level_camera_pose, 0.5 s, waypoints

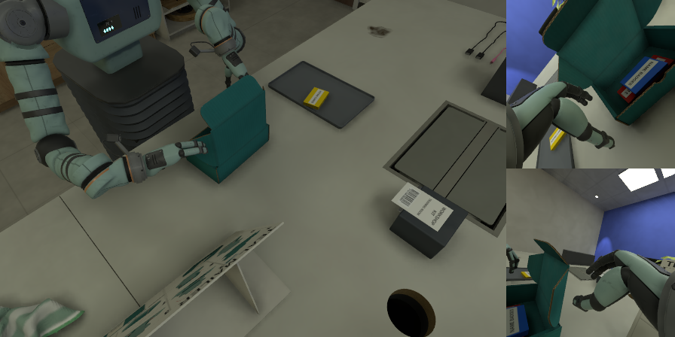R -152 537 469, 52 61 59, 82 -56 -14, 43, tips 12 11 104, 18 67 105, 4 67 105. L -61 603 762, 0 100 0, -74 0 67, 71, tips 13 3 105, 18 -82 106, 3 -81 105. Base. Camera 1470, -2 79 61, 100 3 0
R462634367552561559582444486043t500500500i500500500m500500500 L485651441500600500426500567071t500500500i500500500m500500500 B500500500

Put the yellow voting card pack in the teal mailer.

Rt500499500m500501499 L511651455500600501422499562079t500504499i500496500m500496500
